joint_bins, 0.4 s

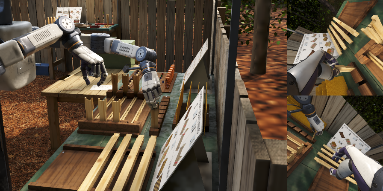R joints 99 59 -80 124 -110 88 -114, 502 -219 256, 0 0 -100, 100 -5 0, 28, tips 15 25 124, 24 68 126, 6 68 125, -10 40 66, -21 39 59. L joints 86 6 -90 47 110 -51 -66, 712 -59 116, 34 -1 -94, 4 100 0, 4, tips 15 -37 124, 24 -56 125, 7 -56 126, -9 -40 63, -20 -38 54. Torso joints 682. Base. Camera 858 -1440 603, -13 94 -30, 99 14 0

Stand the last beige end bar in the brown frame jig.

128 128 128 128 128 128 128 74 128 128 128 128 128 128 128 128 128 128 128 128 128 128 128 137 129 125 131 134 124 132 0 128 128 128 128 128 128 128 128 128 128 128 128 128 128 128 128 128 128 128
